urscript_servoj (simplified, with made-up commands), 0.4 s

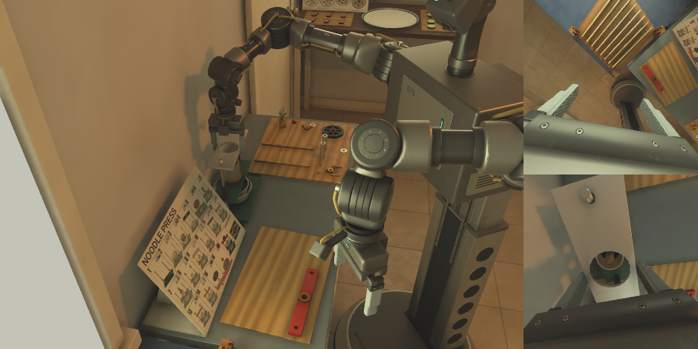R joints 105 48 -122 86 -70 11 66, 548 -444 234, 0 -1 -100, -87 49 0, 84. L joints -39 142 44 94 -78 37 134, 517 391 472, 0 0 -100, 0 -100 0, 110. Torso joints 832. Base. Camera 831 888 1168, -22 -76 -61, -95 31 -4
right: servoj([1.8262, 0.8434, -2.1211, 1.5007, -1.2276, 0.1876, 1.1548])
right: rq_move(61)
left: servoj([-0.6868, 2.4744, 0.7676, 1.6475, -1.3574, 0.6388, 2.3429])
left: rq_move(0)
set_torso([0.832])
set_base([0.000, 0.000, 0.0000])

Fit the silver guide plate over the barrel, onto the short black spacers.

right: servoj([1.7034, 0.8238, -2.1466, 1.4551, -1.1061, 0.1361, 1.1500])
right: rq_move(84)
left: servoj([-0.6865, 2.4712, 0.7677, 1.6511, -1.3565, 0.6365, 2.3442])
set_base([0.000, 0.000, 0.0001])
